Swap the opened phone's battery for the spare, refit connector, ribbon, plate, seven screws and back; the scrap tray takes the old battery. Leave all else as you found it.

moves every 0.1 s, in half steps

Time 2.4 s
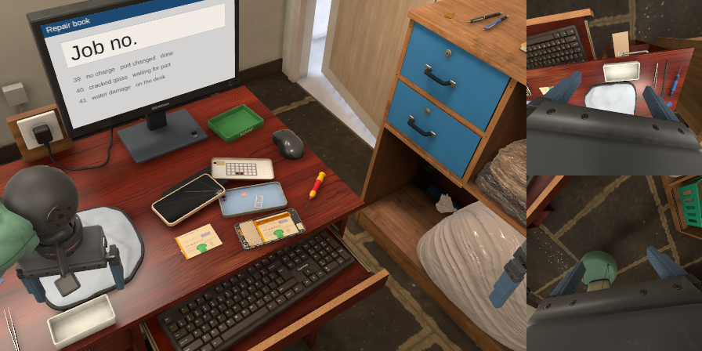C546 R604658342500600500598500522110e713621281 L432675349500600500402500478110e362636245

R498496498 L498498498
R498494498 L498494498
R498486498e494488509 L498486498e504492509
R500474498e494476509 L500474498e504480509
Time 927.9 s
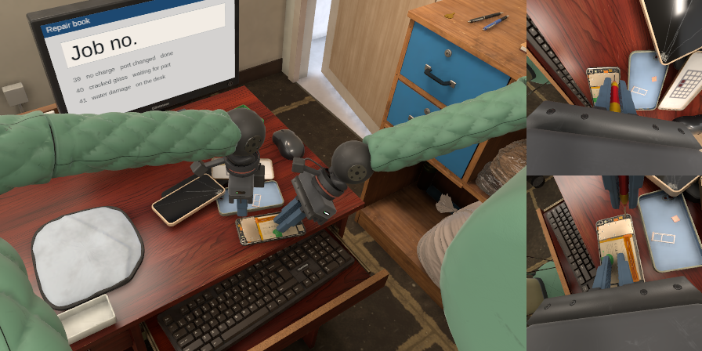C546 R514708412435574482473500596013e663613423 L494699415502600500491500600013e402601339

L500498500500386500500e503512503
L498498499500386500500
L498496499500388500500e505512504
L500500497500388500500
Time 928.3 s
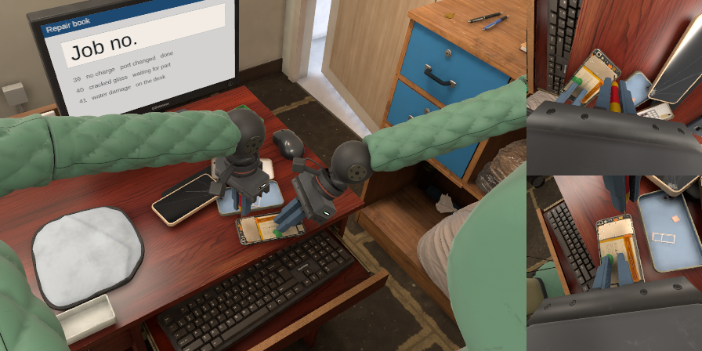C546 R514708412435574482473500596013e663612424 L494699415501600501421500561013e401602338

L498496499500386500500e505514504
L498498499500388500500
L498496499500388500500e503514503
L498498496500388500500
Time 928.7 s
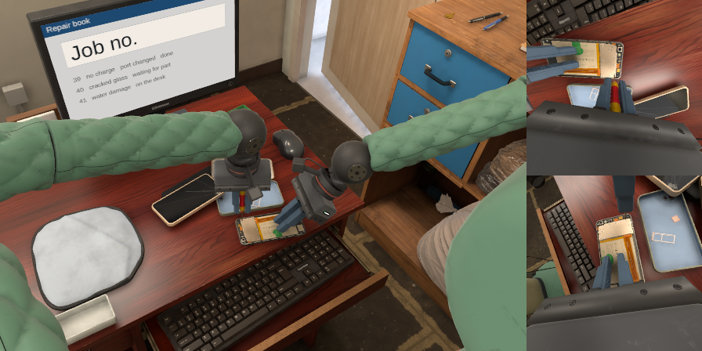C546 R514708412435574482473500596013e663612423 L494699415500600501400500493013e401604338

L498496496500388500500e505512504
L498498496500388500500
L498498499500388500500e505516504
L498498499500392500500
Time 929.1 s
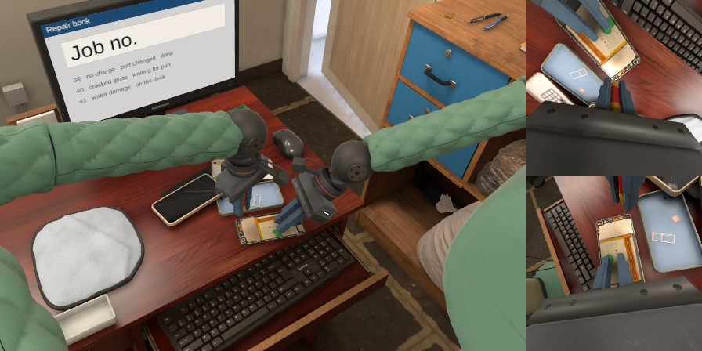C546 R514708412435574482473500596013e663613423 L493699415499600501437500422013e401606338

L500498497500428500500
L500500497502470501500
hold
L500500497
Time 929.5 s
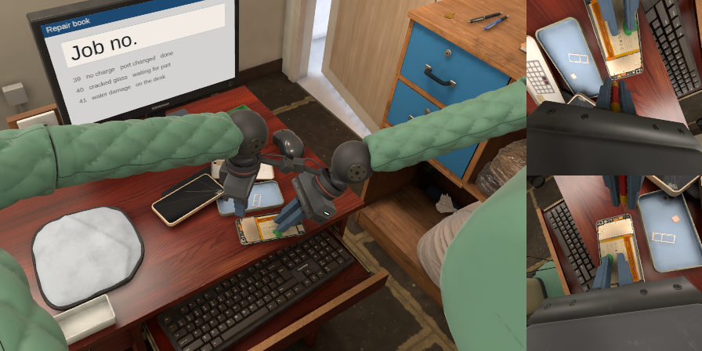C546 R514708412435574482473500596013e663613423 L493700415498600501475500403013e401607338

L500500497
hold
L500502497499500502500
hold
hold
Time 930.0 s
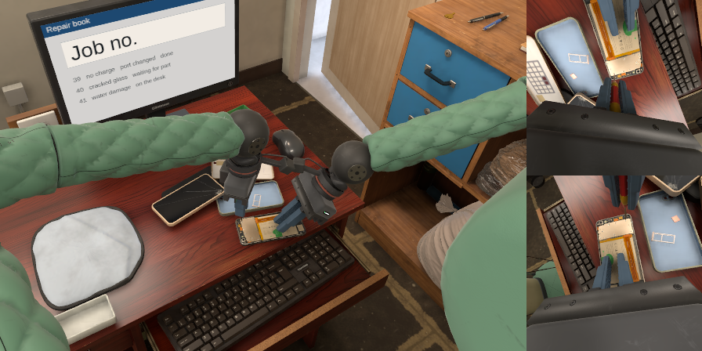C546 R514708412435574482473500596013e663613423 L493700415497600500475500403013e402607338

hold
L500498497500500497500
L500496497
hold
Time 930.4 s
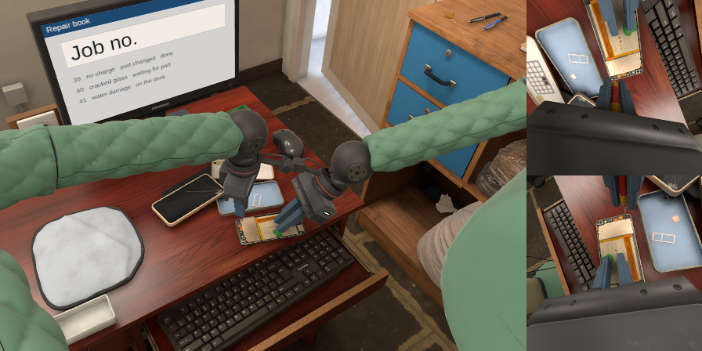C546 R514708412435574482473500596013e663613423 L493700415499600500475500403013e401607338

hold
L500498497
L500500497502500501500
hold
L498500499
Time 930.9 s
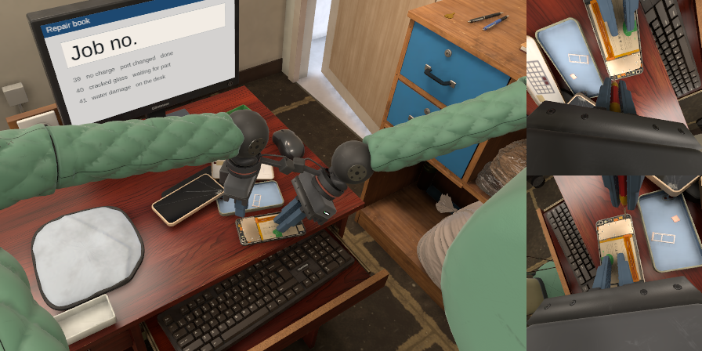C546 R514708412435574482473500596013e663613423 L494700415498600501475500403013e401607338

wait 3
L500498497
L500496497
hold
hold
L500498497
L500500497
hold
L501500498
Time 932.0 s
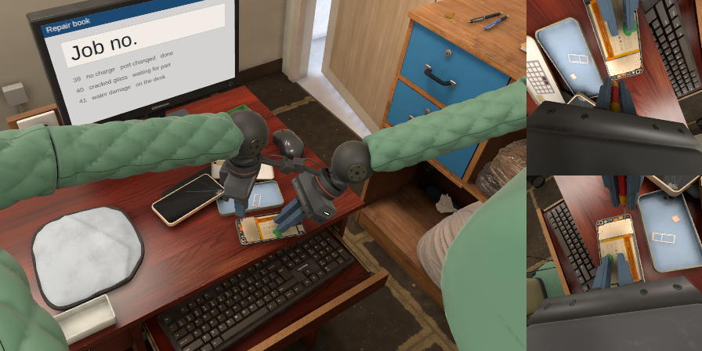C546 R514708412435574482473500596013e663613423 L494700415498600501475500403013e401607338

hold
hold
L498500499
Le508500507
hold
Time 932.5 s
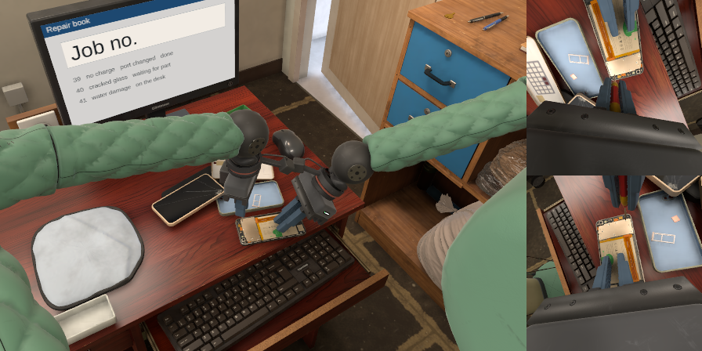C546 R514708412435574482473500596013e663613423 L494700415498600500475500403013e401607338

hold
L500502497500546500500
L498504499500592500500e508504507
L500506500500610500500
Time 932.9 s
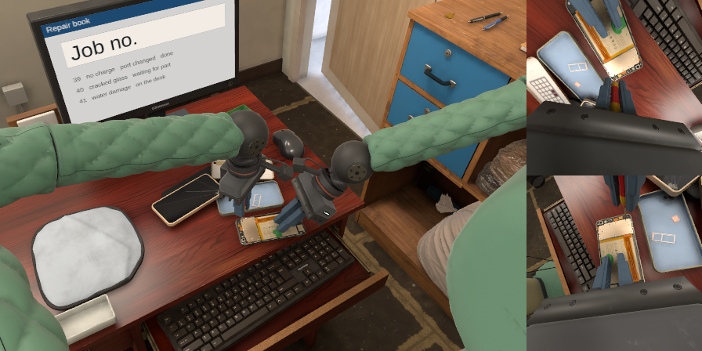C546 R514708412435574482473500596013e663612424 L494700415498600501445500416013e402606338

L500506500499612502500e508498509
L500506497500612500500
L500506497500614500500e506498505
L500506497500612500500
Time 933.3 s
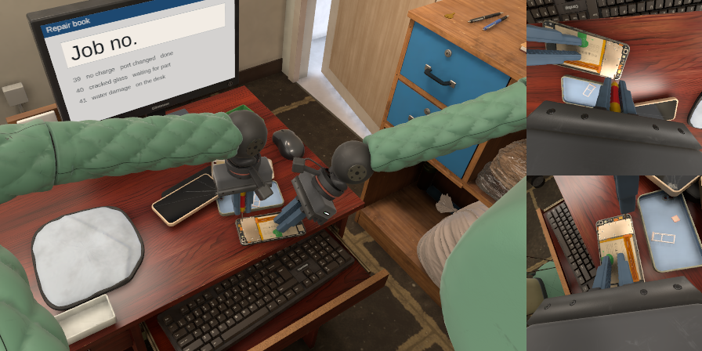C546 R514708412435574482473500596013e663613423 L494700415500600502402500481013e401604338

L500506497499616502500e511498509
Re495514503 L500506497500616500500
L500506497500612500500e508500507
Re492514503 L500506497500614500500
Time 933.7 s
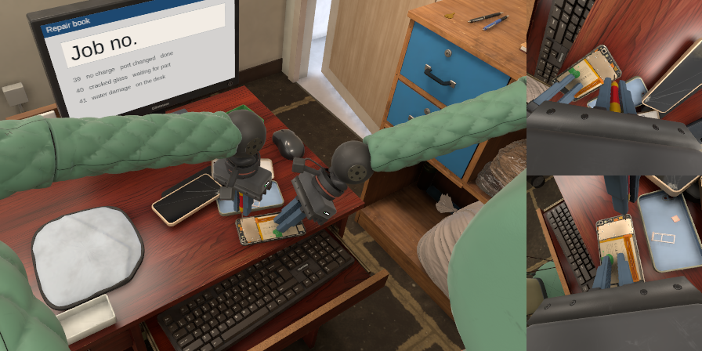C546 R514708412435573482473500596013e663612423 L494700415501600501419500559013e402602339

L500506497499616502500e509496511
Re492512503 L501506496500612500500
L500506494502612501500
L498506496502612501500
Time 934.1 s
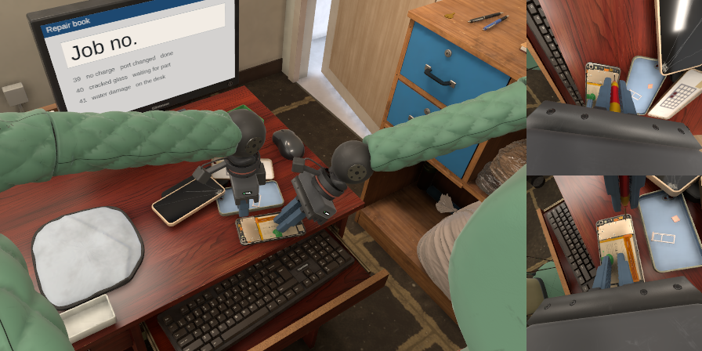C546 R514708412435573482473500596013e663613423 L494700415501600500490500600013e403599339

L498506496500612500500
L498506496498612499500e508510509
L498504496499612502500
L498504496500614503500e511504509
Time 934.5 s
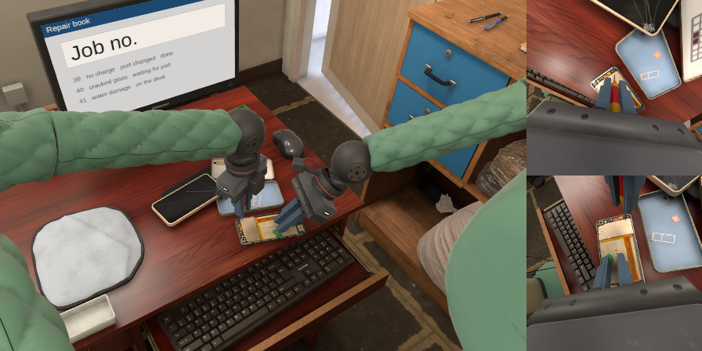C546 R514708412435574482473500596013e663613423 L494700415501600499565500576013e403599340

Re485500508 L498506496500616500500e509502508
L497504497500614500500
L497504497500612500500e509506508
Re488506505 L497504497500606500500
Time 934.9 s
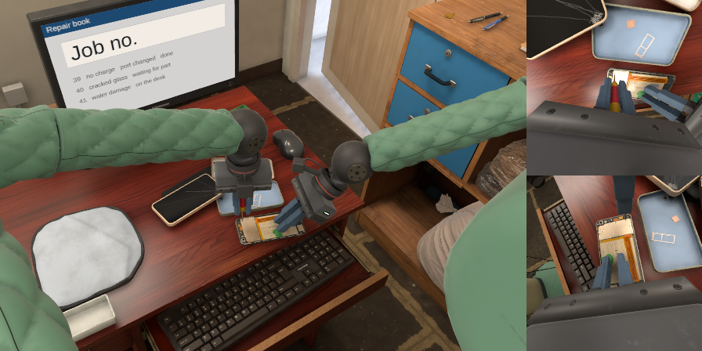C546 R514708412435574482473500596013e663613423 L494700415500600498600500504013e404598341

L497504497500572500500
L500506497500528500500
L500504497
hold
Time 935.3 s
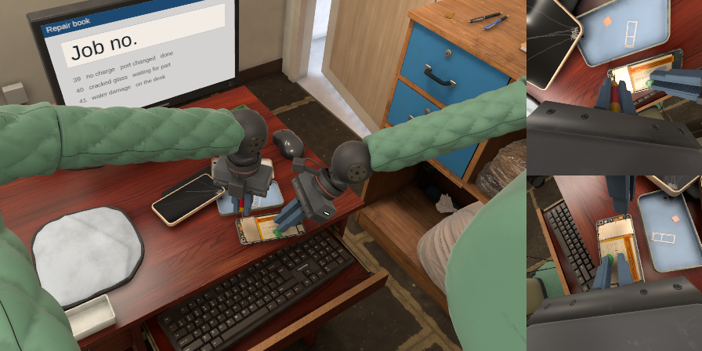C546 R514708412435574482473500596013e663613423 L494700415499600498596500471013e404597341

L500504497500500500500
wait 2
L500500497
L500496497500494500500
L500494497500458500500
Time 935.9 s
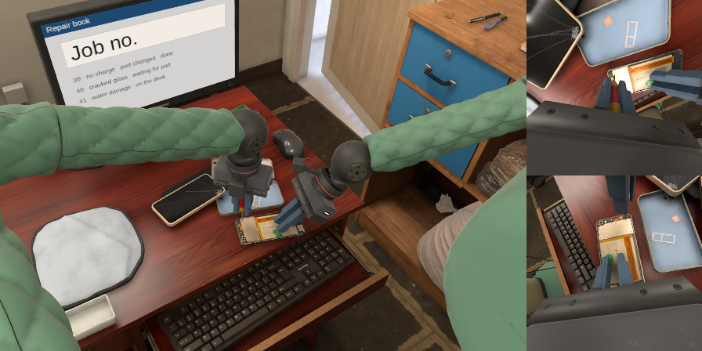C546 R514708412435574482473500596013e663613423 L494700415499600498596501472013e404597341

L500494497500416500500
L500494497500392500500e500514500
Re488506505 L500496497500390500500
L501496498500390500500
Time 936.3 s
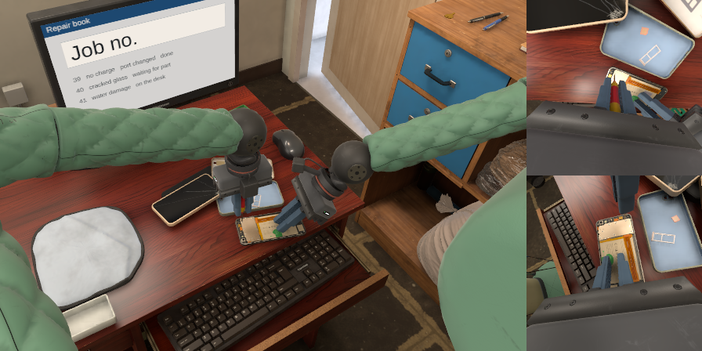C546 R514708412435574482473500596013e664613423 L494700415500600498592500540013e404598340

L500496500502386501500
L500504497500388500500
L498496499501388498500e503512500
L500496500500388500500
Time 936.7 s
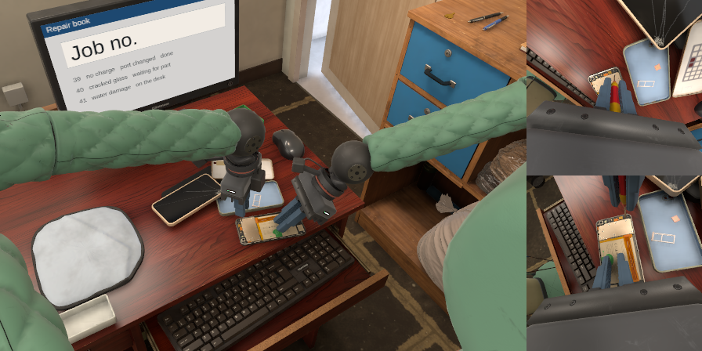C546 R514708412435574482473500596013e663613423 L494700415502600499532500595013e403599339

L501496498500390500500
L501498498500386500500e503512503
L498498499500386500500
L498496499500388500500e503506505
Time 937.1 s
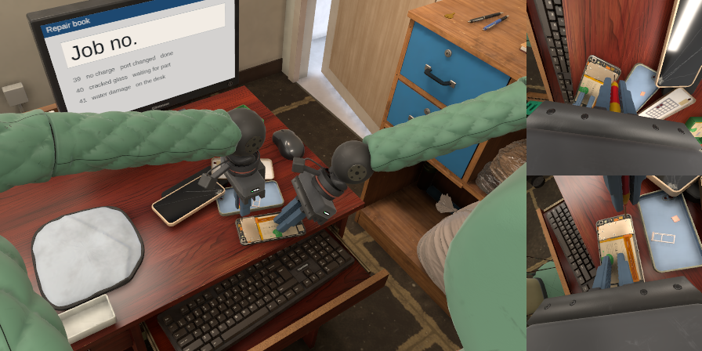C546 R514708412435573482473500596013e663613423 L494699415502600501444500583013e402600339

L498498499500390500500
L498496499500390500500
L500498497500386500500e503518503
L498498499500386500500e506512505
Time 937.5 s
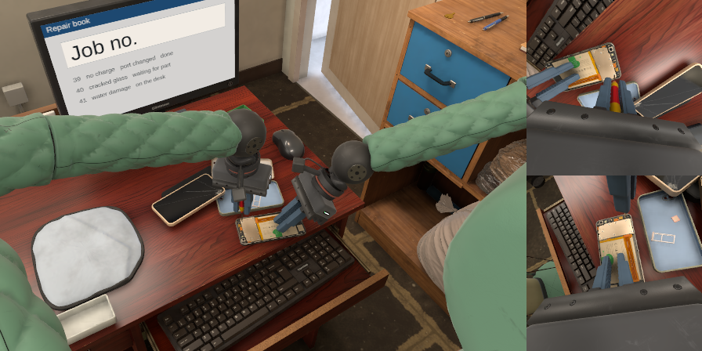C546 R514708412435574482473500596013e663613423 L494699415500600501401500515013e402601339

L498498499500388500500
L498498496500390500500e505516504
L498500496500388500500
L498496499500386500500e505514504
